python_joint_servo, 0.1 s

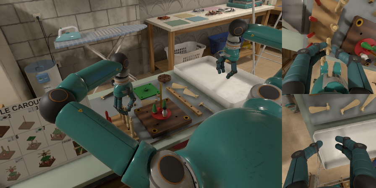R joints 131 121 -71 127 -68 104 -126, 355 -405 202, 12 -8 -99, 95 -29 14, 32, tips 0 -25 145, 12 24 146, -12 24 147. L joints 140 61 -90 101 -67 87 -17, 497 101 147, 1 0 -100, 9 -100 0, 7, tips 0 13 145, 12 -12 146, -12 -10 146. Torso joints 345. Base. Camera -109 403 671, 70 -45 -55, -58 -81 -8
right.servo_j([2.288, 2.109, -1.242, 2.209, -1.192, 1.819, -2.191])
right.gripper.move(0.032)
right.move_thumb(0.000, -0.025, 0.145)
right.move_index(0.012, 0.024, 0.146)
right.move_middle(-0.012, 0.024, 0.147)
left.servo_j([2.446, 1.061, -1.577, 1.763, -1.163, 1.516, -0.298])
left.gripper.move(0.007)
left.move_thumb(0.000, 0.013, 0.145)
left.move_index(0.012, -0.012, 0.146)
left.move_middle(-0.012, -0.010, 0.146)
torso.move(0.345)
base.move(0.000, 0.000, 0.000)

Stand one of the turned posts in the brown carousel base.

right.servo_j([2.289, 2.109, -1.241, 2.208, -1.191, 1.820, -2.192])
right.gripper.move(0.033)
right.move_middle(-0.012, 0.025, 0.147)
left.servo_j([2.513, 1.025, -1.575, 1.714, -1.102, 1.565, -0.303])
left.gripper.move(0.000)
left.move_thumb(0.000, 0.003, 0.141)
left.move_index(0.012, -0.004, 0.143)
left.move_middle(-0.012, -0.002, 0.143)
